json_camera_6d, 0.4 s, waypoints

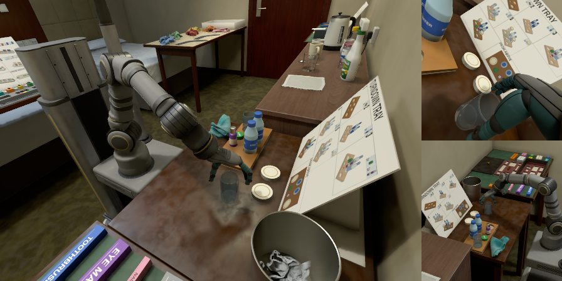R 49 103 548, 6 82 58, 100 -1 -9, 81, tips 13 -9 104, 18 87 104, 3 87 105. Base. Camera 481, -7 -81 -58
{"arm": {"position": [0.049, 0.103, 0.548], "rotation": [0.070, -0.578, 0.813, 0.996, -0.009, -0.092], "gripper": 0.081, "thumb": [0.013, -0.009, 0.104], "index": [0.018, 0.087, 0.104], "middle": [0.003, 0.087, 0.105]}, "base": [0.000, 0.000, 0.000]}

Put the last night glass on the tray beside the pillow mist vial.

{"arm": {"position": [0.049, 0.103, 0.548], "rotation": [0.070, -0.578, 0.813, 0.996, -0.009, -0.093], "gripper": 0.057, "thumb": [0.013, 0.006, 0.104], "index": [0.018, 0.072, 0.105], "middle": [0.003, 0.075, 0.105]}, "base": [0.000, 0.000, 0.000]}
